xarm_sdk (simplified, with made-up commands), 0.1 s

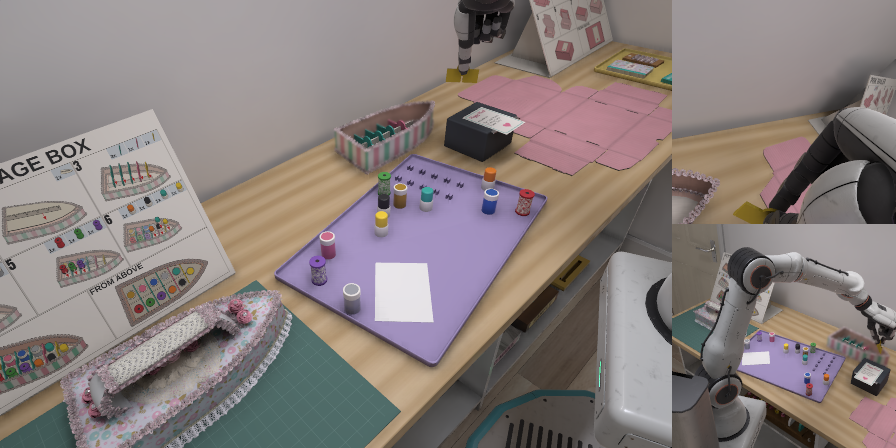R 514 -484 189, 3 -10 -99, 18 -98 10, 0, tips 21 57 176, 23 75 178, 9 64 89, -14 61 79, -31 59 72. Base. Camera 327 534 570, 36 -68 -64, -90 -42 -5
arm.set_servo_cartesian([514.3, -484.5, 188.9, 174.1, -0.7, 10.7])
arm.set_gripper_position(0)
arm.move_thumb(21.4, 56.5, 176.3)
arm.move_index(23.3, 75.2, 178.1)
arm.move_middle(9.1, 64.5, 89.0)
arm.move_ring(-14.4, 61.3, 79.4)
arm.move_little(-31.4, 59.2, 72.1)
base.move(0.0, 0.0, 0.0)

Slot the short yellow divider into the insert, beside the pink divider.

arm.set_servo_cartesian([538.2, -483.7, 179.9, 174.0, 0.0, 1.2])
arm.move_thumb(22.3, 67.8, 172.4)
arm.move_index(25.0, 63.3, 174.2)
arm.move_middle(9.0, 63.7, 89.1)
arm.move_ring(-14.6, 61.7, 79.0)
arm.move_little(-30.8, 59.1, 72.2)
